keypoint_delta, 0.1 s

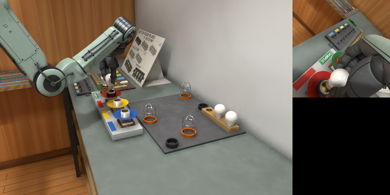R -173 362 1079, 0 100 0, -55 0 83, 36, tips 20 27 149, 31 82 150, 8 83 150, -14 52 68. Base. Camera 512, -1 39 92, 100 3 0

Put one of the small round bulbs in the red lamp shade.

R500502498492500513509500488t501511498i500495499m500495499r500500500 B500500500
